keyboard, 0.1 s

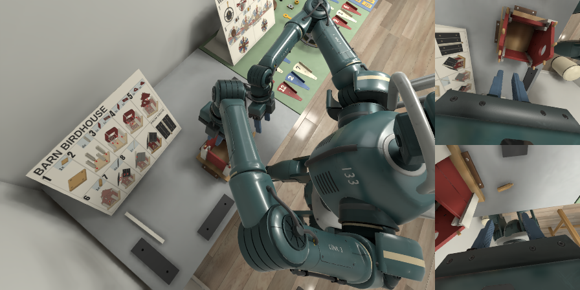R 247 694 375, 31 90 -31, 57 8 81, 60. L 52 593 260, -6 99 -9, 79 -1 -61, 20. Base. Camera 819, 9 92 37, 99 -10 0

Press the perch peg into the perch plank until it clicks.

R> a2 f12 w1 i2 q2 j2
